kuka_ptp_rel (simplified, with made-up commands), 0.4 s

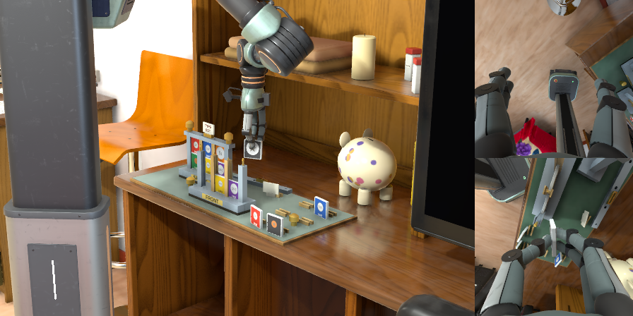R joints -25 48 116 42 -83 38, 307 -396 191, 0 -1 -100, 94 -34 0, 0, tips 0 -10 144, 12 8 146, -12 7 146. L joints 37 -9 68 -8 -106 93, 599 163 285, 0 0 -100, 0 -100 0, 126, tips 0 75 145, 12 -74 147, -12 -74 147. Torso joints 945. Base. Camera -1648 -490 741, 95 7 -29, 7 -100 0

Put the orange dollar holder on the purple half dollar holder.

R: PTP_REL {A1 2.12, A2 -6.44, A3 4.42, A4 -2.12, A5 -8.20, A6 -13.47}
R: GRIP(0.0)
L: PTP_REL {A1 0.02, A2 -0.06, A3 -0.04, A4 -0.07, A5 0.01, A6 0.02}
